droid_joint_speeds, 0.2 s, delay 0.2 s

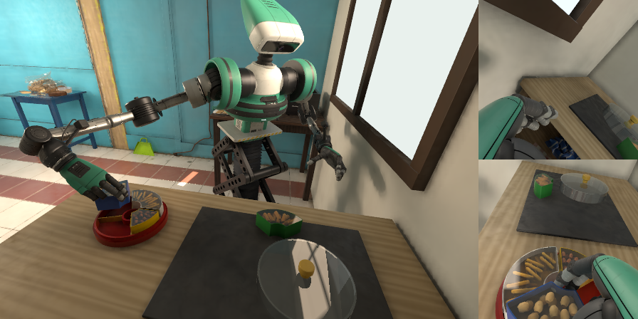R joints -29 65 57 57 107 -106 -67, 228 -637 85, -21 36 -91, 87 50 0, 55, tips 15 11 124, 23 81 125, 7 82 125, -10 43 56, -22 42 51. L joints -18 41 -16 132 27 -11 79, 400 66 71, 26 -93 -26, -96 -26 -1, 96, tips 15 12 123, 21 -106 124, 4 -106 125, -13 -107 122, -28 -104 102. Torso joints 211. Base. Camera 866 -607 467, -76 47 -44, 51 86 3

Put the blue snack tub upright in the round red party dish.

[0.06, 0.00, -0.12, -0.07, 0.00, 0.05, -0.07, 0.58, 0.000, 0.000, 0.000, 0.000, 0.000, 0.000, 0.000, 0.000, 0.000, 0.000, 0.000, 0.000, 0.000, 0.000, 0.000, 0.00, 0.00, 0.00, 0.00, 0.00, 0.00, 0.00, 0.00, 0.000, 0.000, 0.000, 0.000, 0.000, 0.000, 0.000, 0.000, 0.000, 0.000, 0.000, 0.000, 0.000, 0.000, 0.000, 0.000, 0.000, 0.000, 0.00]
